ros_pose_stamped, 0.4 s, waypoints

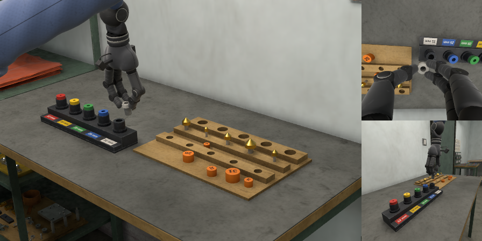R 639 -101 138, 10 6 -99, -12 99 5, 16, tips 0 -20 175, 15 19 177, -15 17 177. Camera -222 -1445 751, 57 72 -39, 78 -63 -4
pose: {position: {x: 0.6392, y: -0.1007, z: 0.1380}, orientation: {x: -0.057, y: 0.997, z: 0.027, w: 0.054}}
gripper: {position: 0.0157}
thumb: {thumb_x: 0.0000, thumb_y: -0.0198, thumb_z: 0.1755}
index: {index_x: 0.0152, index_y: 0.0194, index_z: 0.1773}
middle: {middle_x: -0.0152, middle_y: 0.0174, middle_z: 0.1772}

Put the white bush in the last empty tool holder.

pose: {position: {x: 0.6230, y: -0.0731, z: 0.1309}, orientation: {x: -0.061, y: 0.996, z: 0.033, w: 0.061}}
gripper: {position: 0.0007}
thumb: {thumb_x: 0.0000, thumb_y: 0.0059, thumb_z: 0.1636}
index: {index_x: 0.0152, index_y: -0.0013, index_z: 0.1686}
middle: {middle_x: -0.0152, middle_y: -0.0032, middle_z: 0.1685}
